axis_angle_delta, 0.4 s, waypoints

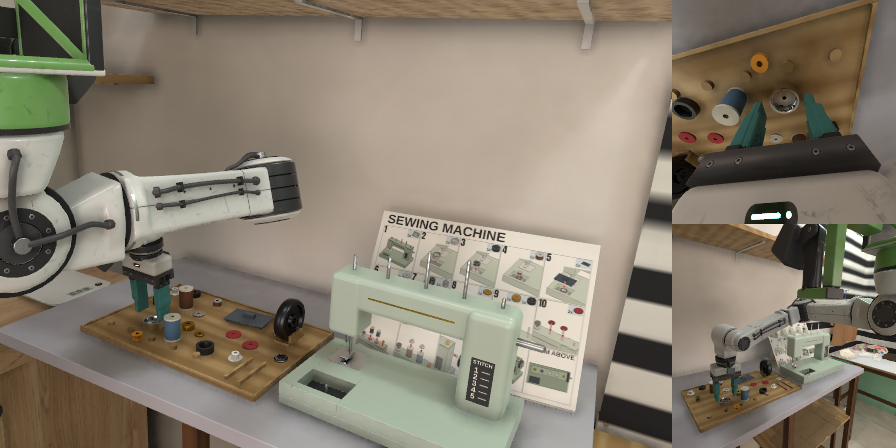R 721 334 49, 8 1 -100, -11 99 0, 54. Base. Camera 126 -556 540, 78 57 -27, 60 -79 6

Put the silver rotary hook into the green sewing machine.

position: 0.2 0.0 -2.3; rotation: 0.81 0.18 -0.56 0.1
base: 0.0 0.0 0.0
